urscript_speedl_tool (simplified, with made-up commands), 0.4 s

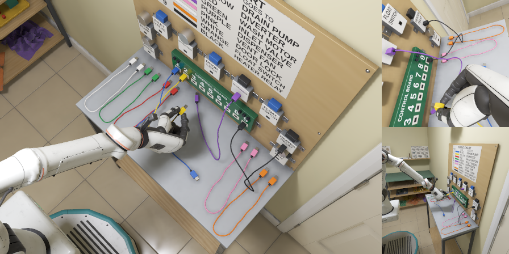R -53 1208 546, 26 43 87, 65 58 -48, 0, tips 22 50 176, 23 80 178, 10 64 89, -15 61 79, -31 60 72. Base. Camera 1368, -1 92 38, 100 1 0

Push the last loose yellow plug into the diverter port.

speedl(in_tool([0.022, -0.090, -0.014, 0.45, 0.05, 0.48]), a=5)
rq_move(255)
set_thumb([0.000, 0.000, 0.000])
set_index([0.000, 0.000, 0.000])
set_middle([0.000, 0.000, 0.000])
set_ring([0.000, 0.000, 0.000])
set_little([0.000, 0.000, 0.000])
set_base([0.000, 0.000, 0.000])
